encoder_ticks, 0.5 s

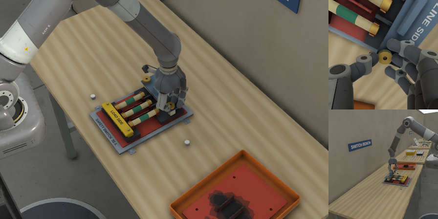R joints -12 46 -15 103 9 39 -59, 605 7 952, 0 0 -100, 82 57 0, 23, tips 0 -21 175, 30 15 176, 0 26 179, -30 14 176. Torso joints 909. Base. Camera 136 -1093 2293, 25 61 -75, 91 -42 -4
1910,2573,1883,3216,2153,2491,1376,23,0,-21,175,30,15,176,0,26,179,-30,14,176,909,0,0,2048

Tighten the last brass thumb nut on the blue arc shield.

1760,2622,1691,3214,2370,2561,1955,8,0,-10,171,30,15,176,0,14,175,-30,14,176,909,0,0,2048
